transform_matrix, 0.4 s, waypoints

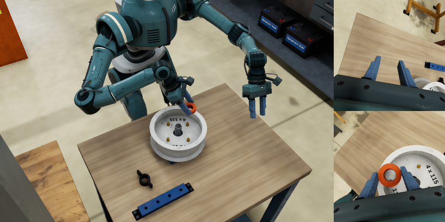R 455 -153 185, 43 33 -84, 61 -79 1, 53. L 671 6 204, 48 -29 -83, -21 -95 22, 42. Base. Camera 1050 -805 1137, -50 44 -75, 66 75 0
right matrix: 0.662 0.613 0.432 0.455 0.517 -0.790 0.328 -0.153 0.543 0.006 -0.840 0.185; gripper: 0.053
left matrix: 0.852 -0.209 0.480 0.671 -0.069 -0.954 -0.293 0.006 0.519 0.216 -0.827 0.204; gripper: 0.042
base: 0.000 0.000 0.000

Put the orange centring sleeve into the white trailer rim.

right matrix: 0.718 0.516 0.467 0.467 0.436 -0.856 0.277 -0.221 0.543 0.005 -0.840 0.175; gripper: 0.044
left matrix: 0.852 -0.208 0.480 0.670 -0.069 -0.954 -0.292 0.007 0.519 0.216 -0.827 0.204
